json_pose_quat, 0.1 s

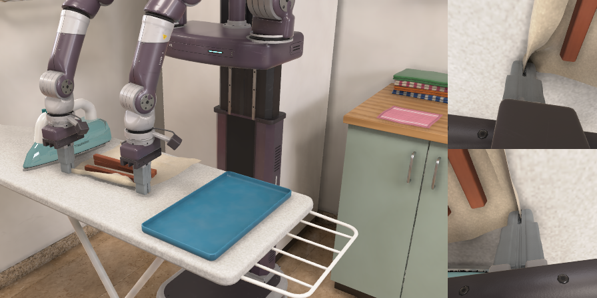R 528 -136 896, 0 0 -100, 99 11 0, 2. L 497 106 896, 0 -1 -100, -99 -12 0, 2. Base. Camera 1226 852 1425, -76 -53 -38, -58 82 1
{"right": {"position": [0.528, -0.136, 0.896], "rotation": [0.001, -0.666, -0.746, 0.002], "gripper": 0.002}, "left": {"position": [0.497, 0.106, 0.896], "rotation": [0.001, 0.747, -0.665, 0.002], "gripper": 0.002}, "base": [0.000, 0.000, 0.000]}

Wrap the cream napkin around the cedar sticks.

{"right": {"rotation": [0.001, -0.668, -0.744, 0.002], "gripper": 0.001}, "left": {"rotation": [-0.001, 0.747, -0.665, 0.003], "gripper": 0.000}}
